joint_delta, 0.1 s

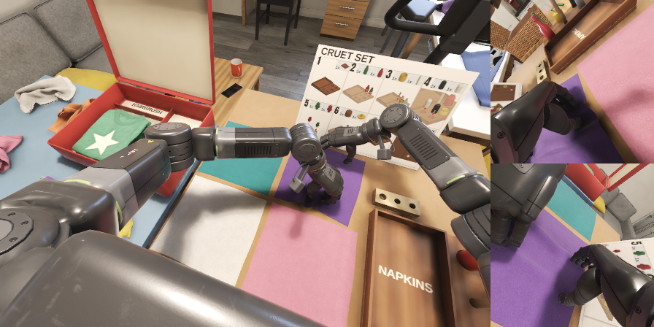R joints 63 21 -66 50 95 -67 -71, 566 -104 16, 0 -2 -100, 4 100 -2, 72, tips 15 3 124, 21 90 125, 4 91 125, -13 91 122, -27 88 109. L joints 60 14 -80 85 74 -58 -29, 401 -82 16, 0 6 -100, 5 100 6, 22, tips 15 -28 125, 21 -66 125, 4 -65 125, -12 -66 122, -28 -68 109. Torso joints 290. Base. Head 20 54. Camera 79 24 608, 51 20 -83, 34 -94 -2

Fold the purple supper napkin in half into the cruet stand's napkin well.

R501498496496494500505478t500513500i500488500m500492500r500488500l500491500 L499499498497498499499499t500500500i500501500m500500500r500500500l500500500 B500500500 E499500
